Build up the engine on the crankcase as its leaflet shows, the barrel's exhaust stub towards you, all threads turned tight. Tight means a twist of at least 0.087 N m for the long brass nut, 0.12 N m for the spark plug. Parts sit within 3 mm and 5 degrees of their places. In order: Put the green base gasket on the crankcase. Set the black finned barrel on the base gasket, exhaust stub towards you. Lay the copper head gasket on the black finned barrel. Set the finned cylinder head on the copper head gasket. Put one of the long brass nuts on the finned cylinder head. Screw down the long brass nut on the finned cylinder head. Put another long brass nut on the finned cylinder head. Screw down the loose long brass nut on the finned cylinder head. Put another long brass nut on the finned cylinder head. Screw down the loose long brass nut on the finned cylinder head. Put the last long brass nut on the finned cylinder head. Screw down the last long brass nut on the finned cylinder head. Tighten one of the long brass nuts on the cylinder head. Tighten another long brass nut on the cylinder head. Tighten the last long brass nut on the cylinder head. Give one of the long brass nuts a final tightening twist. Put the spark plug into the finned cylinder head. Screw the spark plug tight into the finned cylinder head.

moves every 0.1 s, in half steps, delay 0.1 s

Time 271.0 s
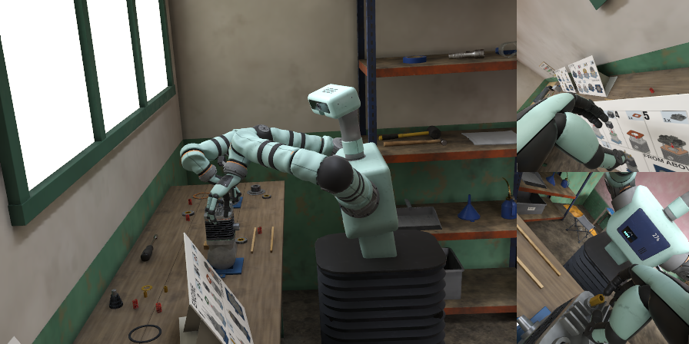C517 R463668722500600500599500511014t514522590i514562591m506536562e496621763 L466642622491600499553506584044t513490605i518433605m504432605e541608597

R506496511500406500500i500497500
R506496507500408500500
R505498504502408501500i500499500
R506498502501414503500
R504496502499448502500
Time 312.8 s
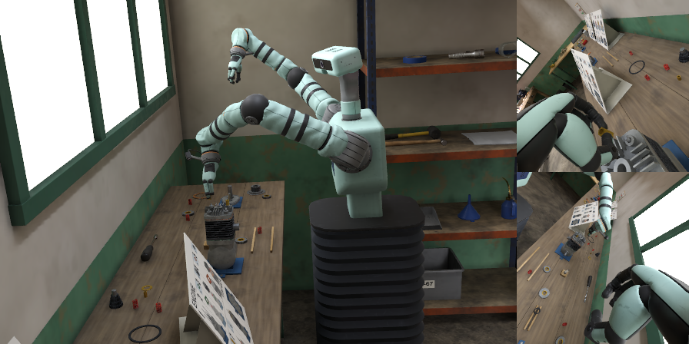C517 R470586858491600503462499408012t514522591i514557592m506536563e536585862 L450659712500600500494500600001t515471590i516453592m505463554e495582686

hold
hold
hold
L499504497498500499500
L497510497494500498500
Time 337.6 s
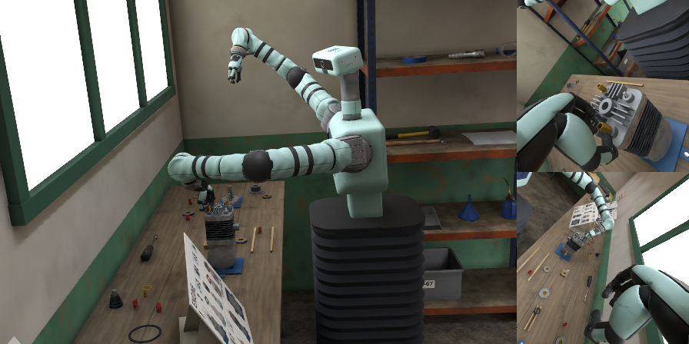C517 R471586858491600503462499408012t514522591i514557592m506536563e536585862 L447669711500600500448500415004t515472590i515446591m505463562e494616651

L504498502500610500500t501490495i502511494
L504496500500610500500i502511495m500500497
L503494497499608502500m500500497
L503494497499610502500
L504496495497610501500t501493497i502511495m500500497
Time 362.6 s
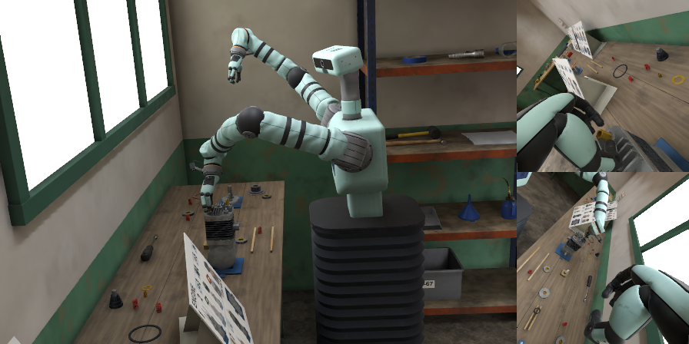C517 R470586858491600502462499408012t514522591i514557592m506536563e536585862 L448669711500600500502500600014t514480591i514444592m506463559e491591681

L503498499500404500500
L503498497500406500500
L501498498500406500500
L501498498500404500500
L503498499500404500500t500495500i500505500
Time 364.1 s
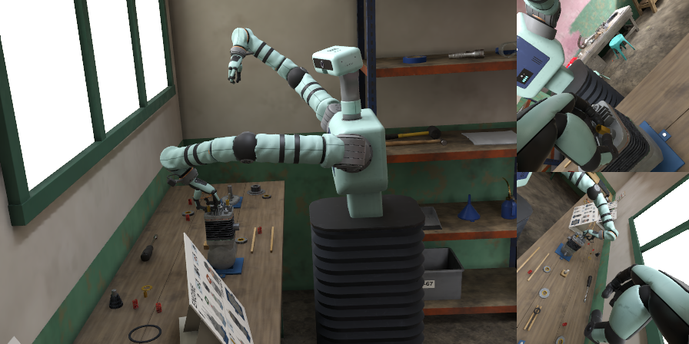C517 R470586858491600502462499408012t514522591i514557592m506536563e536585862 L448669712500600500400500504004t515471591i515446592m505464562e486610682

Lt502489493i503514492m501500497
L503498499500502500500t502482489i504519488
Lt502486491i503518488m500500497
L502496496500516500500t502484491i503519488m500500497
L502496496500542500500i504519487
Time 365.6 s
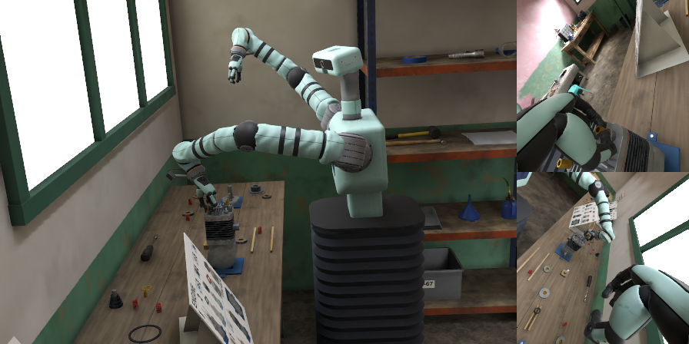C517 R471586858491600502462499408012t514522591i514557592m506536563e536585862 L448669712500600499425501567000t515468589i515449592m505463553e487603689

L502498494500516500500
L502498494500516500500
L502498494500516500500
L502498494500516500500
L502498494500516500500
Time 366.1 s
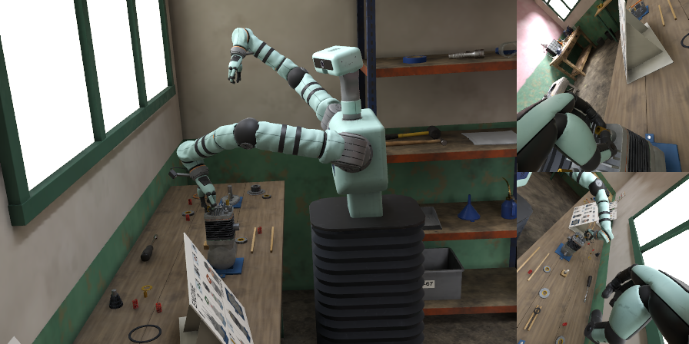C517 R471586858491600502462499408012t514522591i514557592m506536563e536585862 L448669712500600499437501578000t515468589i515450592m505463553e488601688

L502498494502516501500
L502498494502512501500
L502498494500506500500
hold
hold
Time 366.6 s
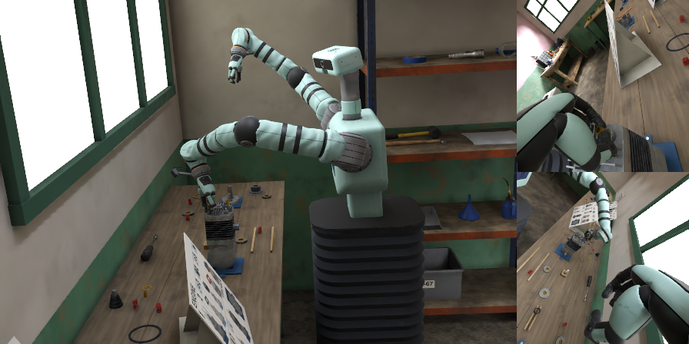C517 R471586858491600502462499408012t514522591i514557592m506536563e536585862 L448669712500600500446500584000t515468589i515450592m505463553e488599688

L503498493
L503498493500506500500
L505498493500536500500
L506498492502566501500
L504496491502578501500
L504496491500578500500
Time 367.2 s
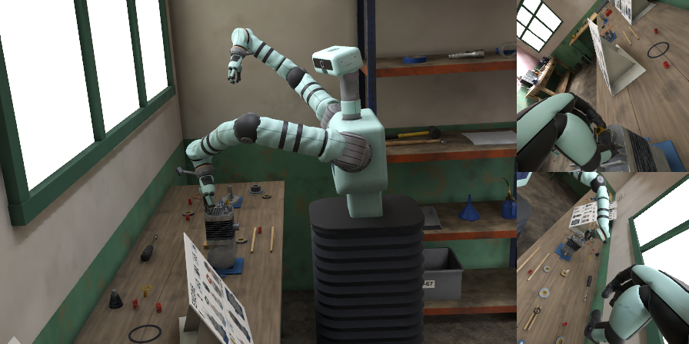C517 R470586858491600502462499408012t514522591i514557592m506536563e536585862 L449669712500600500470500596000t515469589i515451592m505463553e489596686

L503496493500556500500t502482488i504517487
L503498493500528500500
L503498493500518500500
L503496493500516500500
L503496493502516501500
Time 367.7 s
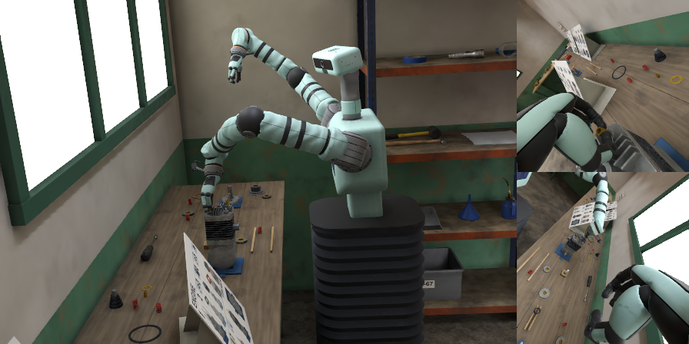C517 R470586858491600502462499408012t514522591i514557592m506536563e536585862 L449669712500600500516501599000t516470590i515451591m505463553e491591681

L503496493502516501500
L503496493500516500500
L503496493500516500500
L503496493502516501500
L503496493502516501500
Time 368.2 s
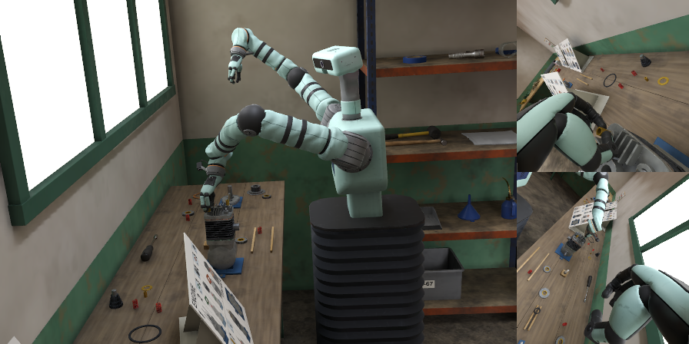C517 R470586858491600502462499408012t514522591i514557592m506536563e536585862 L449669712500600500532500595000t516470590i515451592m505463553e492589679

L503496493500516500500
L503496493500514500500
L503496493500514500500
L504496491500514500500
L503496493502510501500
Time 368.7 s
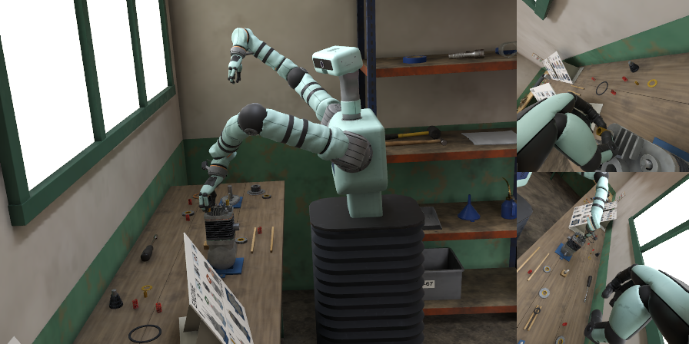C517 R470586858491600502462499408012t514522591i514557592m506536563e536585862 L449669712500600500546500589000t516470590i515451591m505463553e493588676

hold
hold
hold
L504496491500502500500
L504496491500504500500
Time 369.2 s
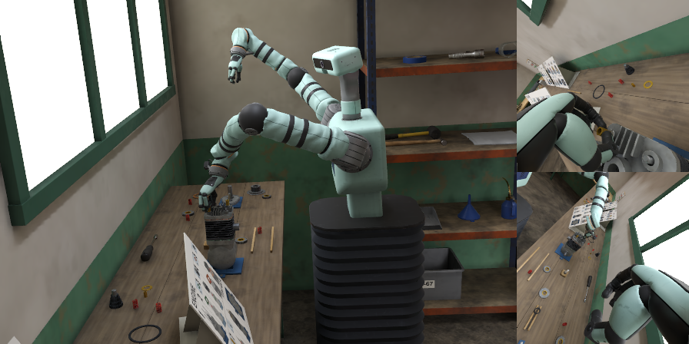C517 R470586858491600502462499408012t514522591i514557592m506536563e536585862 L449669712500600500550500586000t516470590i515452591m505463553e493587675

L504496491500506500500t500481487i503516488
L504496491502506501500
L504496491502506501500
L502498490500506500500
L501498492500506500500
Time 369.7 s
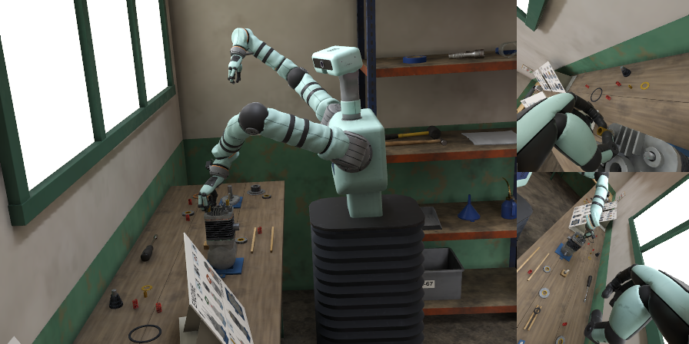C517 R470586858491600502462499408012t514522591i514557592m506536563e536585862 L449669711500600500556500583000t516470590i516452591m505463553e494587674

L503498493502506501500
L502498490502506501500
L502498490500506500500
hold
hold
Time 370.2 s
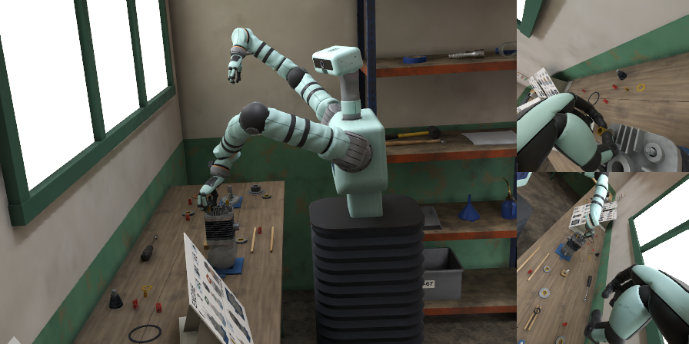C517 R470586858491600502462499408012t514522591i514557592m506536563e536585862 L449669711500600500562500579000t516470590i516452591m505463553e494586673

hold
L502496490502502501500
L502496490502504501500
L502498490502506501500
L502498490500506500500
L502496490500506500500
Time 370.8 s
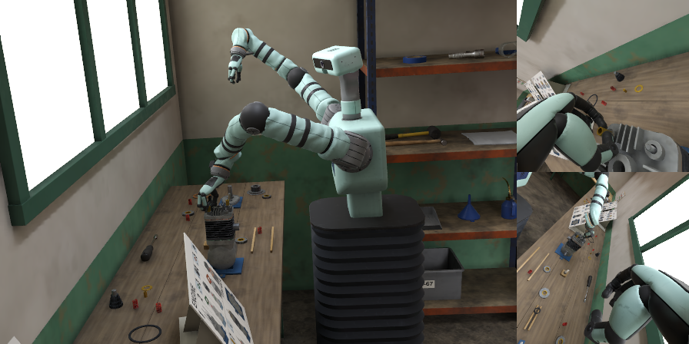C517 R470586858491600502462499408012t514522591i514557592m506536563e536585862 L449669711500600500565500576000t516470590i516452591m505463553e494586672

L502496490502506501500t500480486i502515489
L502498490502506501500
L502498490500506500500
L502496490500506500500
L502496490502506501500
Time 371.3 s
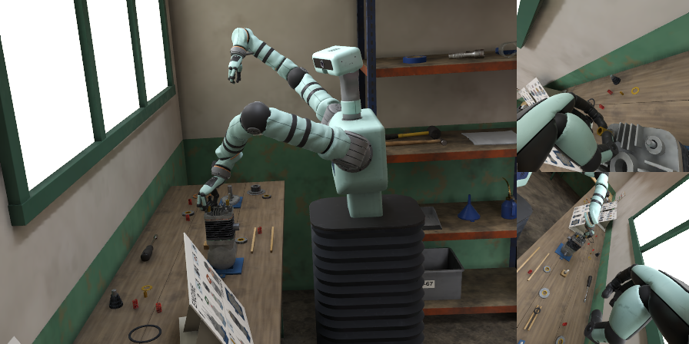C517 R471586858491600502462499408012t514522591i514557592m506536563e536585862 L449669711500600500570500571000t516470590i516452591m505463553e495586671

hold
hold
hold
L502498490500502500500
L502498490500504500500
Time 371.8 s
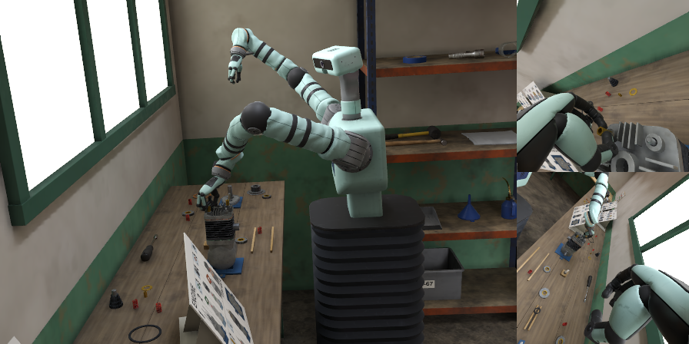C517 R470586858491600502462499408012t514522591i514557592m506536563e536585862 L449669711500600500572500569000t516470590i516452592m505463553e495586670

L502496490502504501500
L502496490502506501500
L502498490500506500500
L502498490500506500500
L500496489502506501500
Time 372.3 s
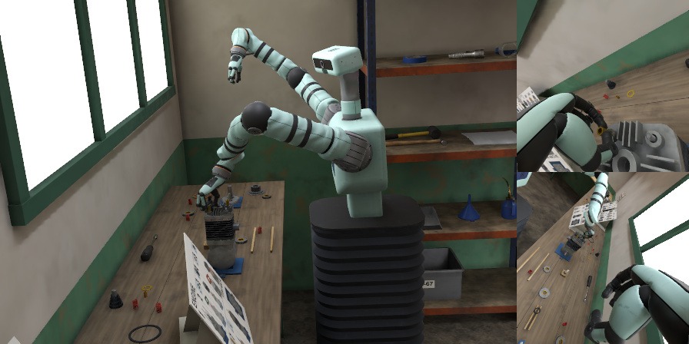C517 R470586858491600502462499408012t514522591i514557592m506536563e536585862 L449669711500600500576500564000t516470590i516452592m505463553e495586669

L500496489502506501500
L500498489502506501500
L500498489502506501500
Lt500480485i502515490
hold
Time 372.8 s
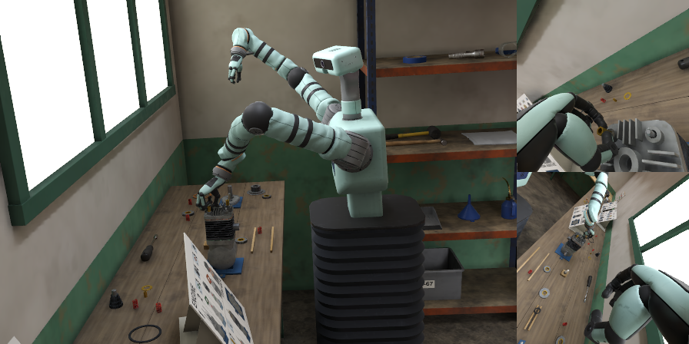C517 R471586858491600502462499408012t514522591i514557592m506536563e536585862 L449669711499600500581500559000t516470590i516452592m505463553e496586667

hold
hold
L501496487501502498500
L500496489501512498500
L500496489502520501500
L500496489502522501500e503508477
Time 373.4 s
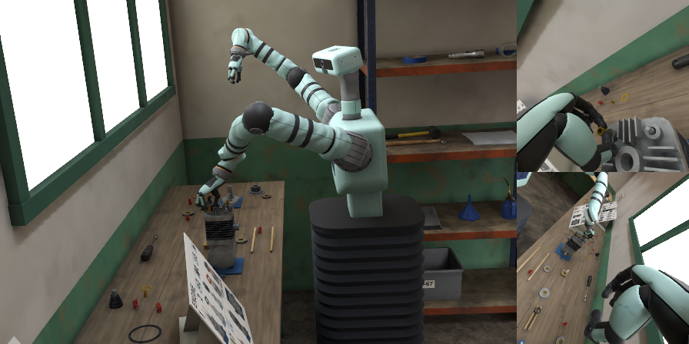C517 R470586858491600502462499408012t514522591i514557592m506536563e536585862 L449669711500600500585500553000t516470590i516452592m505463553e496585666

L500496489500518500500
L500496489500516500500
L500496489502514501500
L500496489502514501500
L500496489502516501500
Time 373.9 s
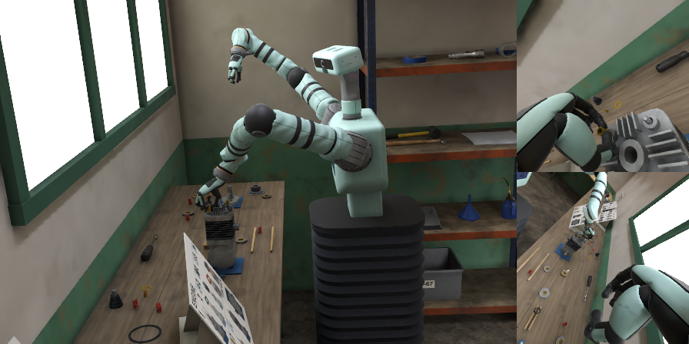C517 R471586858491600502462499408012t514522591i514557592m506536563e536585863 L449669711500600500593500537000t516470590i516452592m505463553e497586661

L499496491502516501500
L499496491500516500500
L499496491501516498500
L499496491503516499500
L499496491502516501500
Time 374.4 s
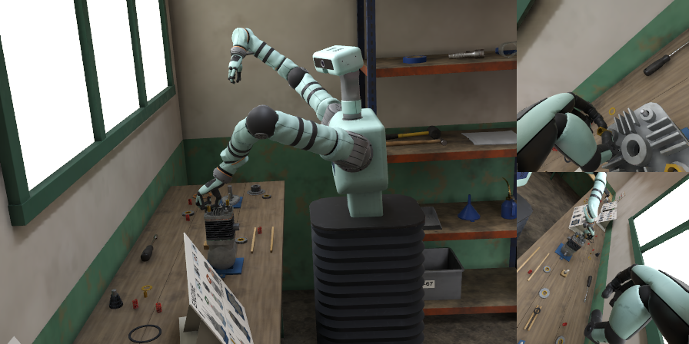C517 R471586858491600502462499408012t514522591i514557592m506536563e536585862 L449669711500600500598500521000t516470590i516452592m505463553e499587657

L499496491500514500500
L499496491500514500500t500480484
L499496493502514501500
L499496493502508501500
hold
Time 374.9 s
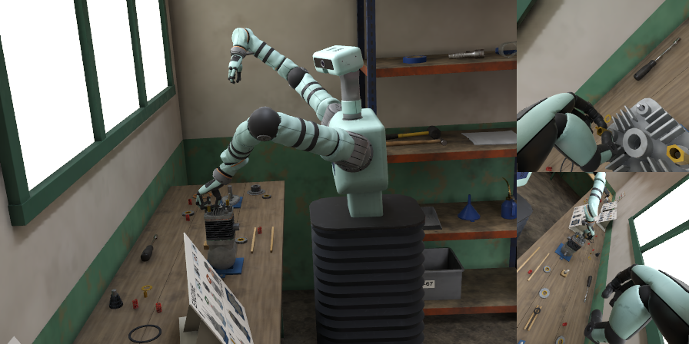C517 R471586858491600502462499408012t514522591i514557592m506536563e536585862 L449669712499600500600501507000t516470590i516452592m505463553e500587654

hold
L498496490501494498500t500484488i502512493
L498494490501490498500t500494497i501504498
L498494490502488501500t500501500i500499500
L498494490502488501500t500501500
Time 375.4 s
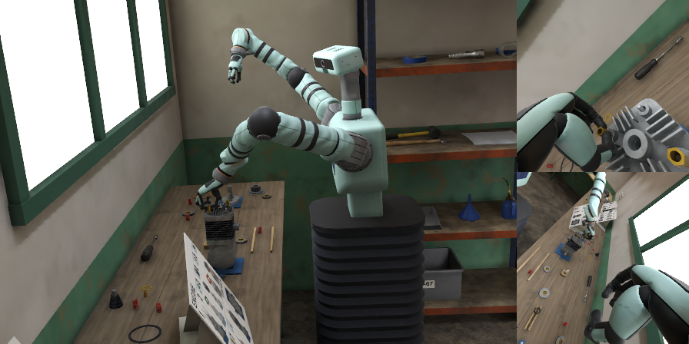C517 R471586858491600502462499408012t514522591i514557592m506536563e536585862 L449669711500600500599500510000t516470590i516452592m505463553e500587654

L499494493500488500500t500502499i500497500
L500496496500480500500t500501499i500497500
L501498498502450501500t499505499i499494500m500500501
L502498501500418500500t499506500i499494500m500501505
L504496502500404500500t498506500i499495500m500501506
